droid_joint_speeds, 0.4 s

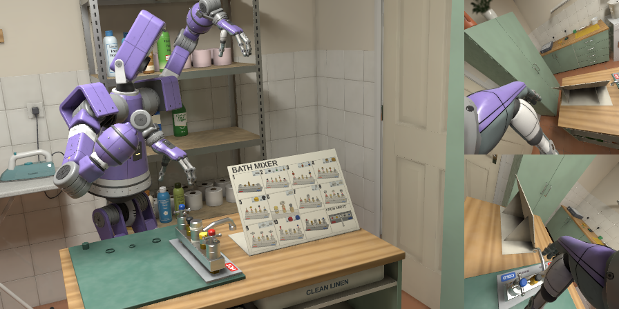R joints 43 47 -19 130 50 -98 32, 413 -209 244, -2 -1 -100, 98 22 -2, 96, tips 15 -12 123, 21 106 124, 4 106 125, -13 107 122. L joints 15 133 35 96 125 -82 28, 348 279 616, 0 0 -100, -100 0 0, 96, tips 15 12 123, 21 -106 124, 4 -106 125, -13 -107 122. Torso joints 528. Base. Camera 1436 -1414 704, -54 81 -24, 84 54 -7

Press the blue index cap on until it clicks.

done
